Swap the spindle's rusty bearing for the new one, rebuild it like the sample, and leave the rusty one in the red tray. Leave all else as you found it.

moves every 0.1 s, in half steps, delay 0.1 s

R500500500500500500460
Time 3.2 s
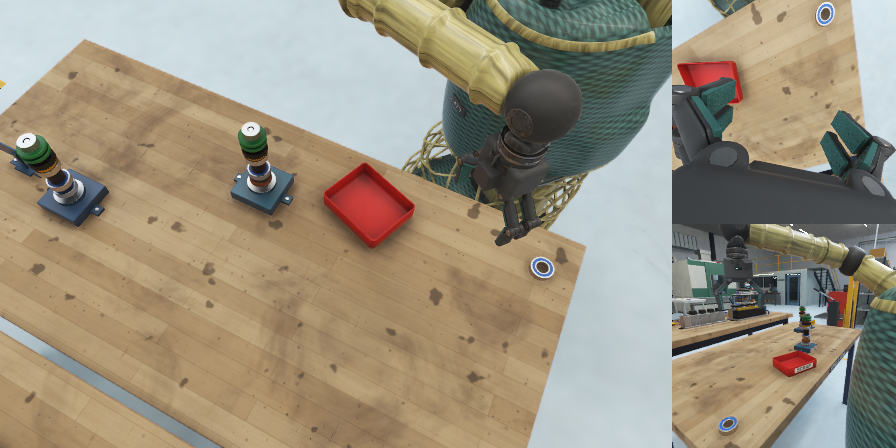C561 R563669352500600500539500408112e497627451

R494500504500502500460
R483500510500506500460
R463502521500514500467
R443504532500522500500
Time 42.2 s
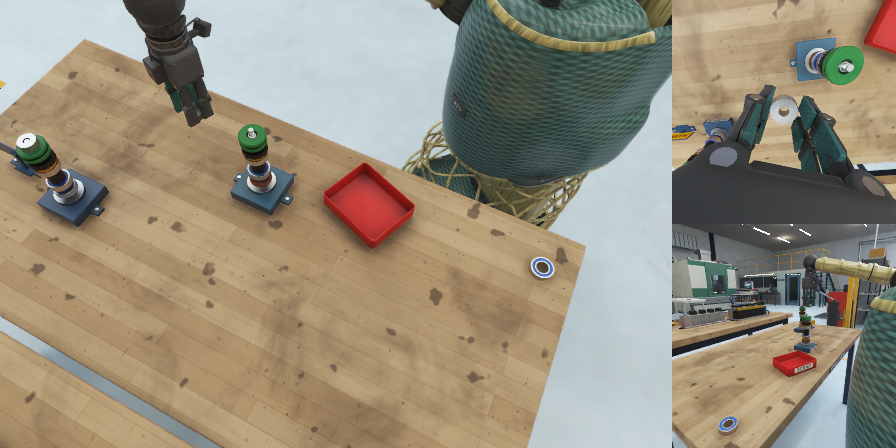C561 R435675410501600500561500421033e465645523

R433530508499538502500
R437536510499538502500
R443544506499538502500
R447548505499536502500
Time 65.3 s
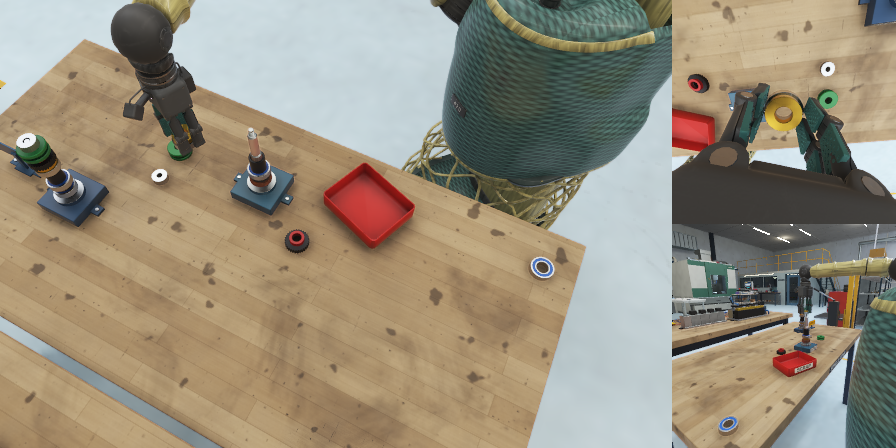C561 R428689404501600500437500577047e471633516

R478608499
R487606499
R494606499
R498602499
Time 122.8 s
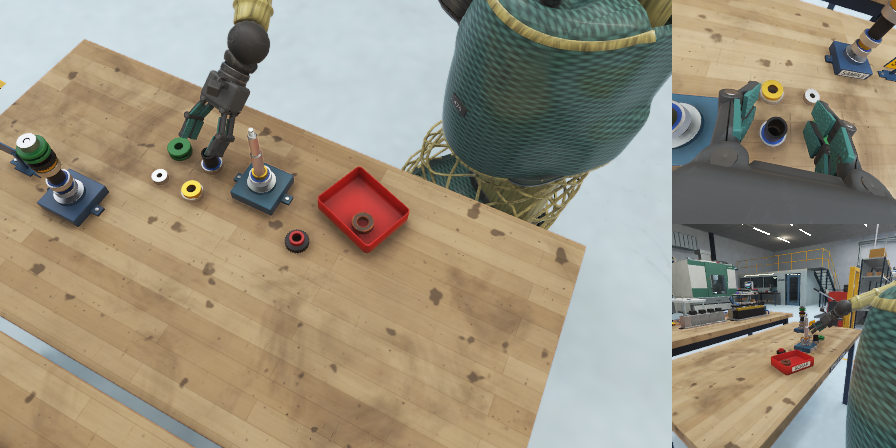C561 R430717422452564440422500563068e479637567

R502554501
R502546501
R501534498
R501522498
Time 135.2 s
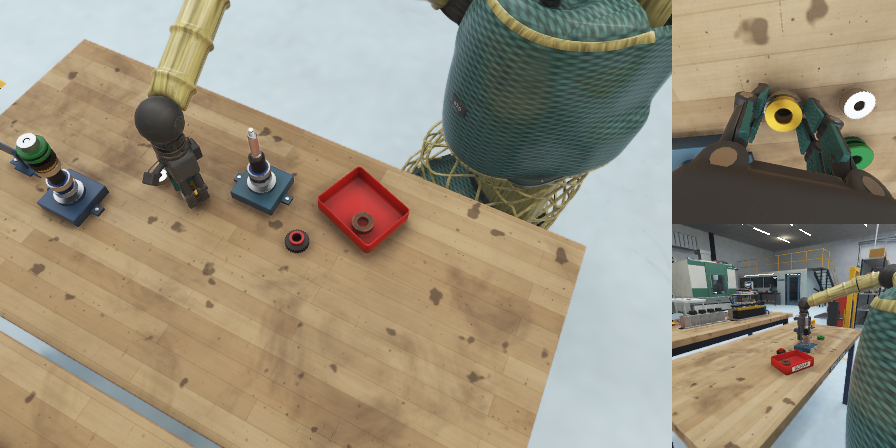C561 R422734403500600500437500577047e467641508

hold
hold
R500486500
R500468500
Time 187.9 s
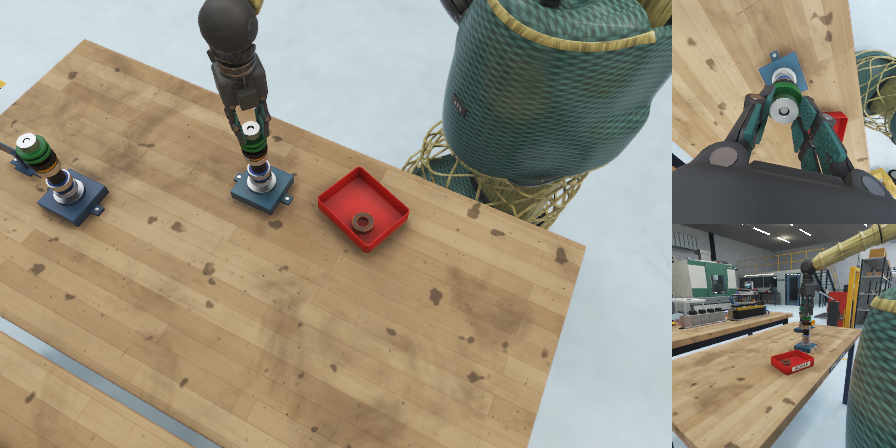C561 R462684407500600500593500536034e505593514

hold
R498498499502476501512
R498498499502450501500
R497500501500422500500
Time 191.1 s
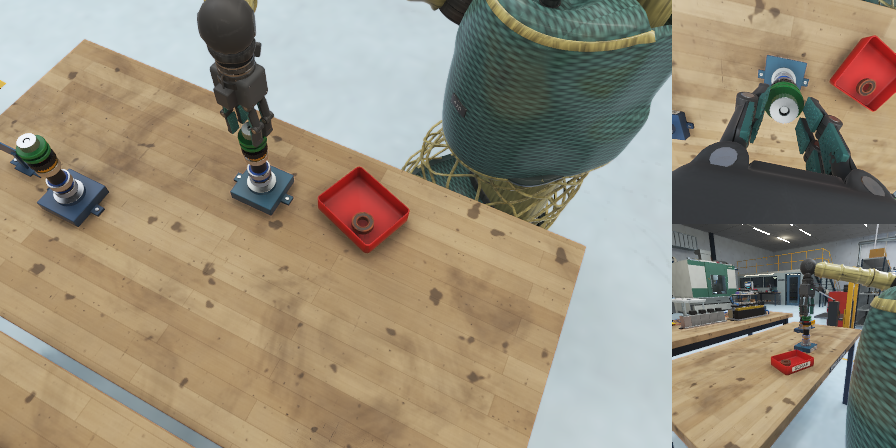C561 R462684407501600500583500445045e463651524

R502500501500584500465
R503500499500600500500
R503500499500604500500e512472503
R503500499500606500500
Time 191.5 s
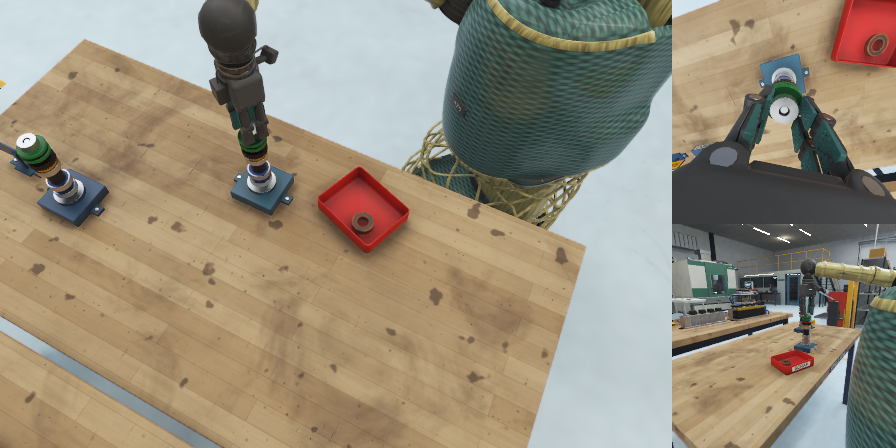C561 R462684407500600500543500410034e465646525

R501500498501606498500
R501498498501604498500
R501498498500604500500
R502498496500606500500
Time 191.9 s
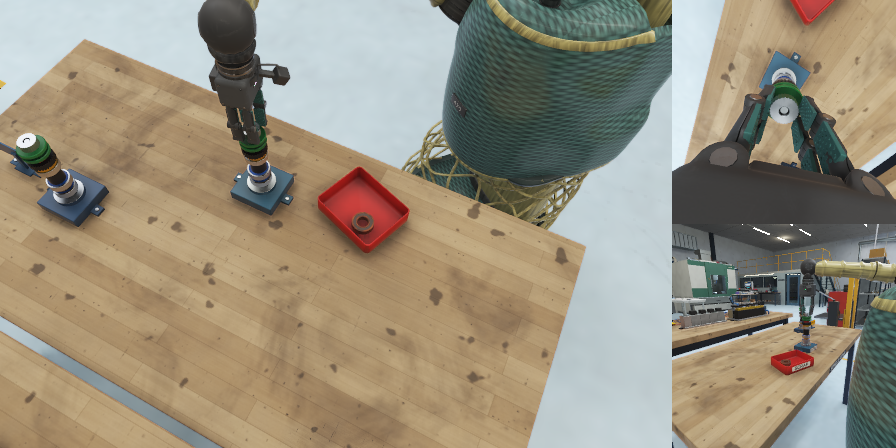C561 R462684407500600500466500406034e468639526

R502498496500606500500e516468498
R502498496500604500500
R502498496500604500500
R500498496500606500500
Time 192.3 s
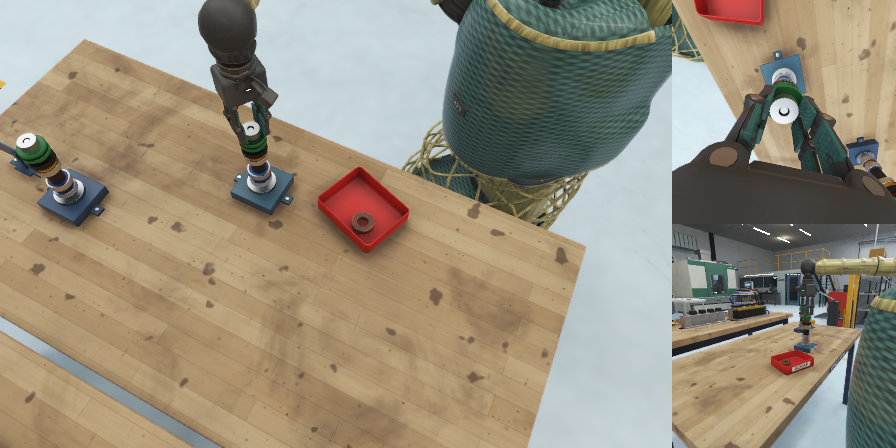C561 R462684407500600500409500458034e471632526

R500498496500608500500
R499498497499608502500
R499498497499610502500
R499498497500610500500
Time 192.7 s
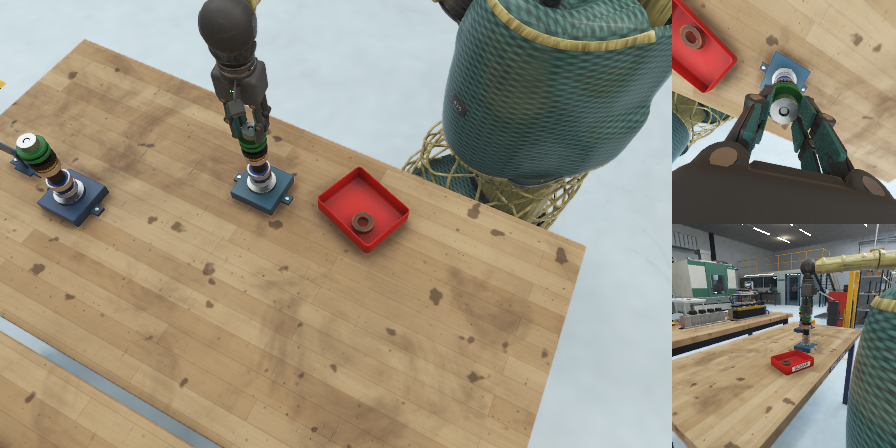C561 R462684407500600500407500537034e477623526

R499498497500610500500
R499498497499610502500
R497498497499610502500
R496498498502612501500
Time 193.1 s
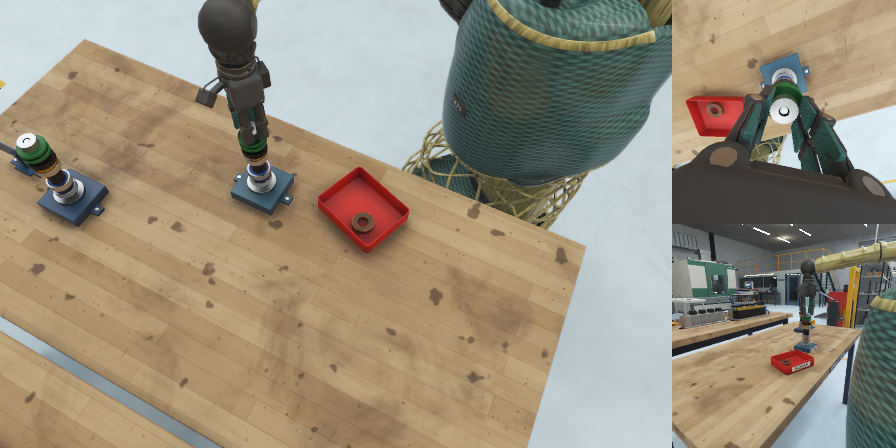C561 R462685407500600500465500594034e484613524

R496498498502612501500e541454481
R498498499501610503500
R498498499501610503500
R498498499501608503500
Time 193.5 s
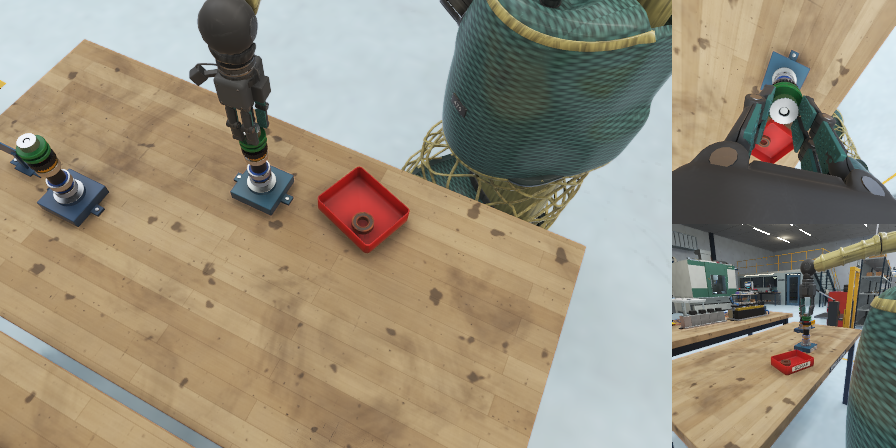C561 R462685407501600500546500589034e493603520

R498498499502590501500
R497498501502566501500
R497498501502538501500
R497498501502514501500
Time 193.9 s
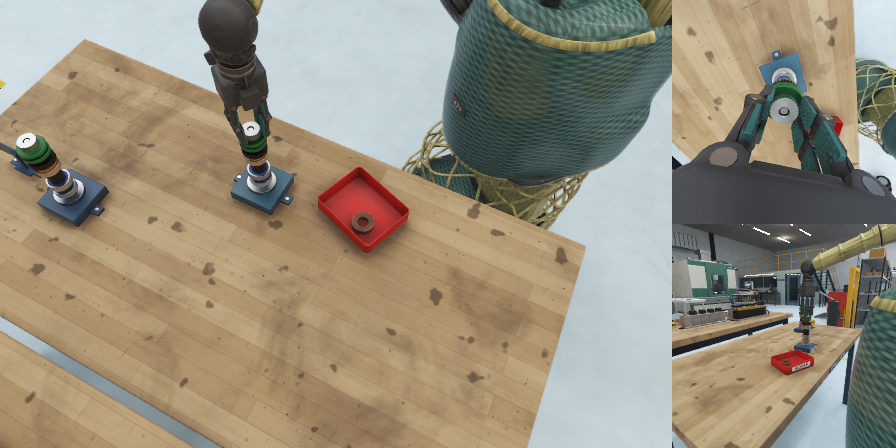C561 R462685407500600499591500541033e502594515

hold
hold
R497498501502478501512
R497498501502452501500
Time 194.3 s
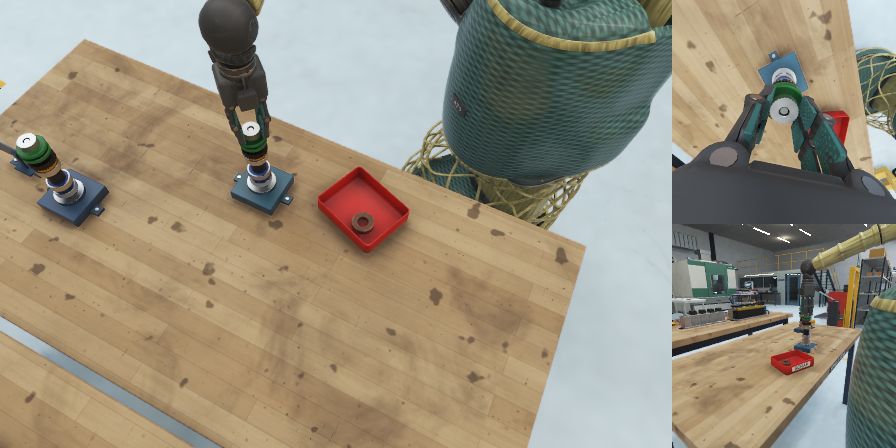C561 R462685407500600500594500535033e504593514

R498498499500424500500
R501500498500404500500
R500502500500396500500
R502502501500396500500
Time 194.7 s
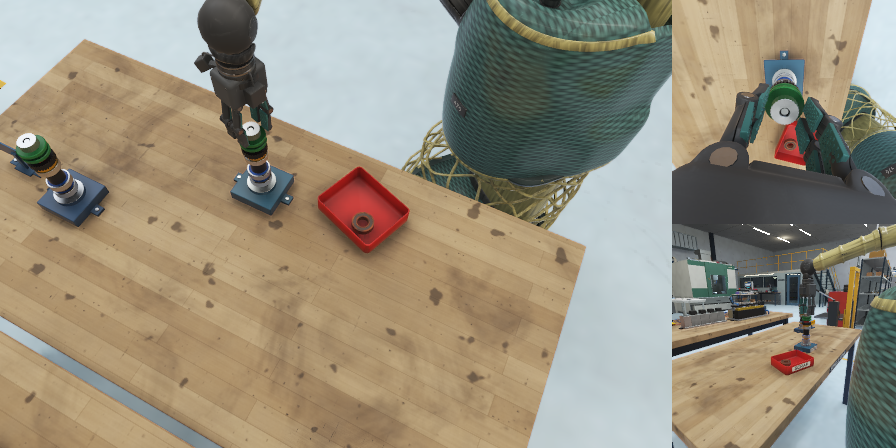C561 R462684407500600500563500577046e496600518

R503500499500396500500
R501500498500396500500
R501500498500396500500
R500500500500396500500
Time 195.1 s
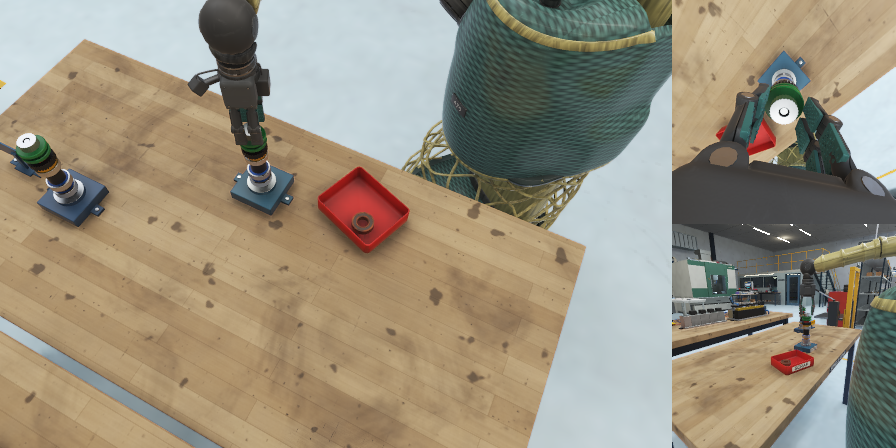C561 R462684407500600500490500599046e486610523

R500500500500394500500
R501502498500394500500
R501502498500396500500
R503500499500400500500
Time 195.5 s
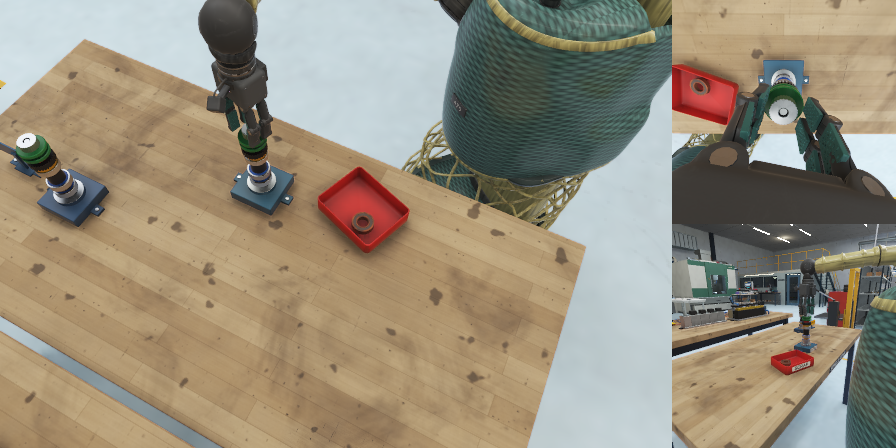C561 R462684407500600500422500562046e479620525

R502498501502418501500
R500500500502444501460
R500500500500490500460
R501500498500534500460
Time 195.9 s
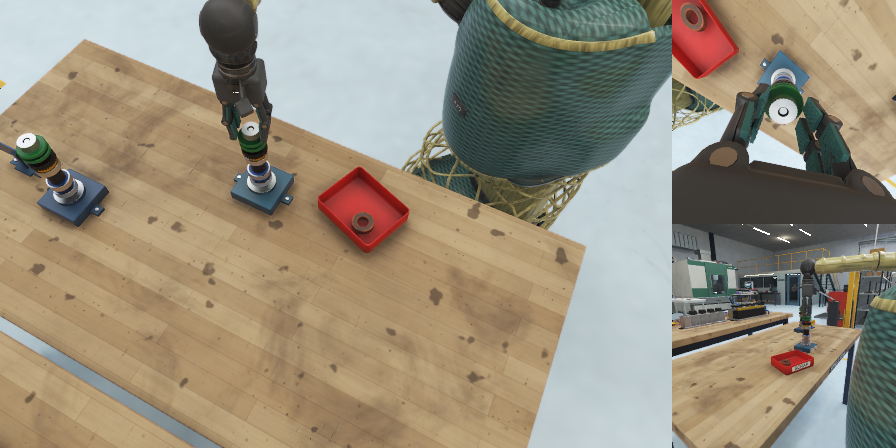C561 R462684407499600500400499506045e475626526

R498500499500572500466
R498500499500596500500
R500500500500606500500e526464496
R500500500500608500500
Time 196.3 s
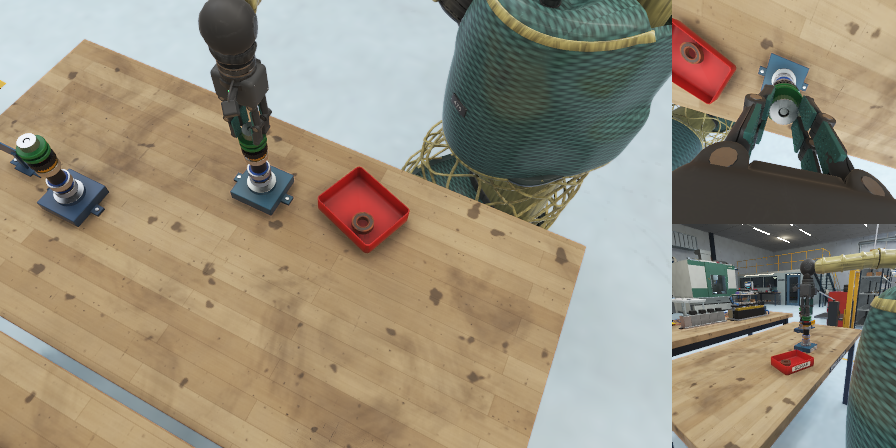C561 R462685407500600500413500549034e478621525

R500500500500606500500
R500500500500604500500
R500500500500604500500
R500500500500606500500
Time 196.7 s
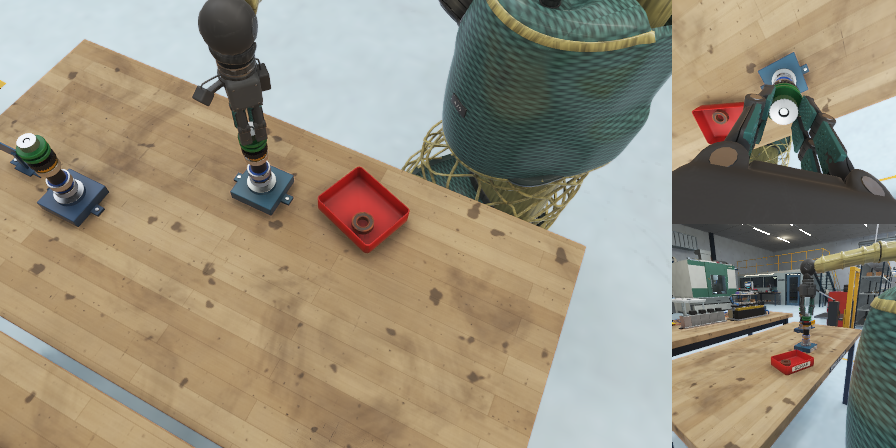C561 R462685407500600500475500597034e485612524

R498498499500606500500
R498498499500604500500
R498498499501604503500
R498498499501602503500
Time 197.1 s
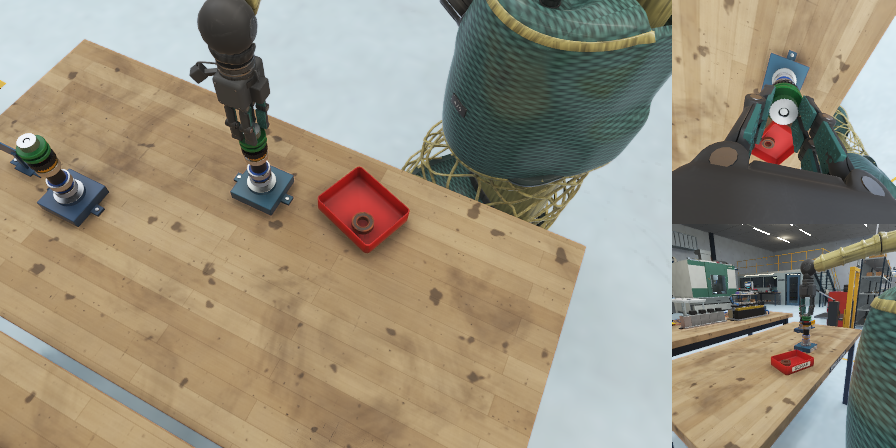C561 R462685407501600500552500586034e494602520

R498498499502584501500
R498498499500560500500
R498498499500532500500
hold
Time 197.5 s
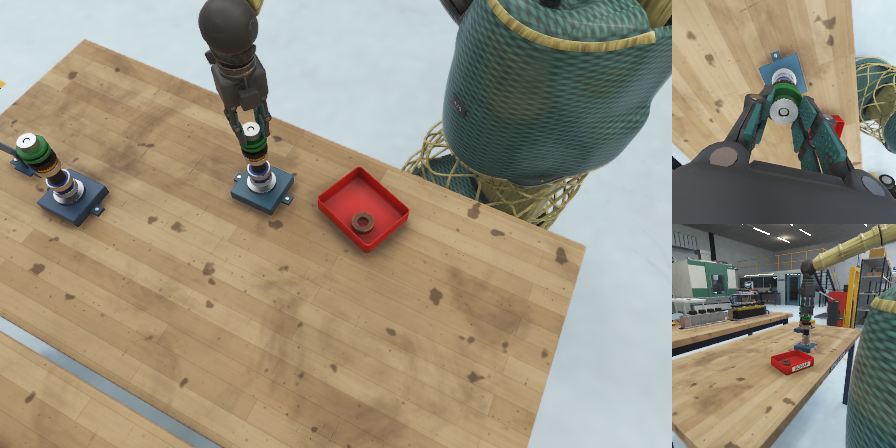C561 R462685407500600500592500539034e503594515

hold
R498498499502476501512
R498498499502452501500
R498500499500428500500
